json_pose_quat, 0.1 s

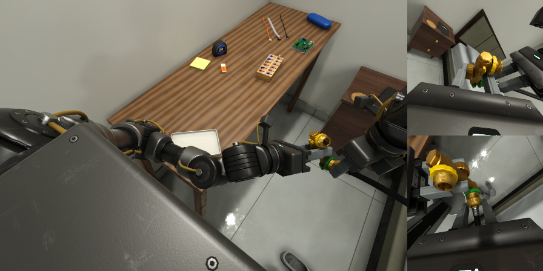R 477 -63 208, 1 7 -100, 86 -52 -3, 30. L 500 0 202, 80 -59 -13, -38 -67 64, 36. Camera 108 46 644, 46 36 -81, 62 -78 0
{"right": {"position": [0.477, -0.063, 0.208], "rotation": [0.029, -0.870, -0.491, -0.022], "gripper": 0.030}, "left": {"position": [0.500, 0.000, 0.202], "rotation": [0.408, 0.752, 0.026, 0.517], "gripper": 0.036}}

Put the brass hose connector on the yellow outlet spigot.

{"right": {"rotation": [0.029, -0.871, -0.490, -0.021], "gripper": 0.000}, "left": {"position": [0.500, 0.000, 0.203], "rotation": [0.409, 0.752, 0.026, 0.517], "gripper": 0.000}}
